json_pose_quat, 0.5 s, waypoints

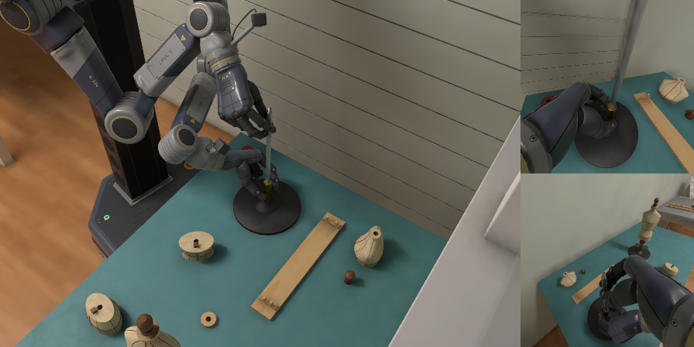R 509 22 269, 46 38 -81, 64 -77 0, 2, tips 15 38 124, 24 53 125, 6 55 124, -10 43 56, -22 42 51. L 509 24 64, 67 10 -74, 14 -99 0, 22, tips 15 -28 125, 24 -65 125, 6 -66 125, -10 -40 66, -21 -39 59. Base. Camera 1035 -482 989, -47 44 -77, 67 74 1
{"right": {"position": [0.509, 0.022, 0.269], "rotation": [0.104, -0.894, -0.323, -0.292], "gripper": 0.002, "thumb": [0.015, 0.038, 0.124], "index": [0.024, 0.053, 0.125], "middle": [0.006, 0.055, 0.124], "ring": [-0.010, 0.043, 0.056], "little": [-0.022, 0.042, 0.051]}, "left": {"position": [0.509, 0.024, 0.064], "rotation": [0.027, -0.930, -0.066, -0.360], "gripper": 0.022, "thumb": [0.015, -0.028, 0.125], "index": [0.024, -0.065, 0.125], "middle": [0.006, -0.066, 0.125], "ring": [-0.010, -0.040, 0.066], "little": [-0.021, -0.039, 0.059]}, "base": [0.000, 0.000, 0.000]}

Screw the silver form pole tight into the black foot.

{"right": {"position": [0.510, 0.021, 0.269], "rotation": [0.104, -0.895, -0.324, -0.290], "gripper": 0.006, "thumb": [0.015, 0.034, 0.124], "index": [0.024, 0.056, 0.125], "middle": [0.006, 0.058, 0.125], "little": [-0.021, 0.042, 0.051]}, "left": {"position": [0.509, 0.024, 0.063], "rotation": [0.027, -0.931, -0.065, -0.358], "gripper": 0.009, "thumb": [0.015, -0.034, 0.125], "index": [0.024, -0.057, 0.125], "middle": [0.006, -0.059, 0.125], "ring": [-0.010, -0.041, 0.066]}}
